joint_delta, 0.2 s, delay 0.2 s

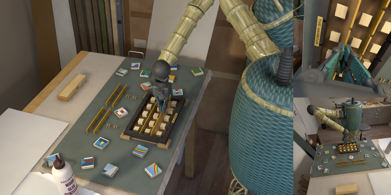R joints 127 44 40 130 -83 -58 -18, 555 -190 989, 0 0 -100, 100 2 0, 3. Torso joints 716. Base. Camera 86 961 2073, 34 -70 -63, -92 -38 -8

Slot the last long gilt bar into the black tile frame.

R489498500498488504506497 B500500500
